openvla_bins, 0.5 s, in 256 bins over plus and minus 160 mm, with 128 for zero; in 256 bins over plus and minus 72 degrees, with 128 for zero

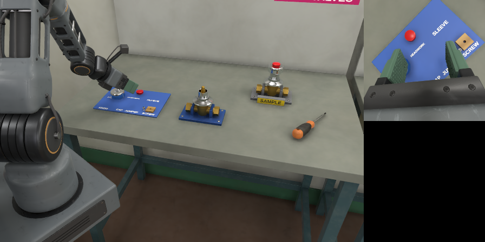R -191 -131 1105, 59 29 75, 62 43 -66, 66. Base. Camera 1430, -2 -82 -57

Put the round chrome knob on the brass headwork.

73 127 148 128 116 120 179 128 128 128
